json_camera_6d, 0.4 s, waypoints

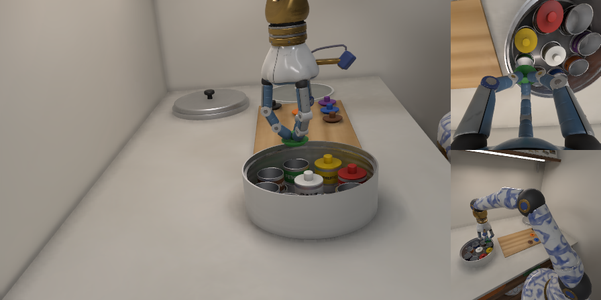R 115 -32 813, 11 92 36, -65 34 -68, 8, tips 0 -14 146, 11 5 146, -9 5 146. Base. Camera 388, -10 -92 -37
{"arm": {"position": [0.115, -0.032, 0.813], "rotation": [0.754, 0.162, -0.636, -0.648, 0.344, -0.680], "gripper": 0.008, "thumb": [0.000, -0.014, 0.146], "index": [0.011, 0.005, 0.146], "middle": [-0.009, 0.005, 0.146]}, "base": [0.000, 0.000, 0.000]}

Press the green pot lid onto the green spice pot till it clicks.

{"arm": {"position": [0.119, 0.005, 0.831], "rotation": [0.754, 0.162, -0.637, -0.648, 0.345, -0.679], "gripper": 0.000, "thumb": [0.000, 0.002, 0.138], "index": [-0.006, -0.005, 0.135], "middle": [0.007, -0.007, 0.134]}, "base": [0.000, 0.000, 0.000]}
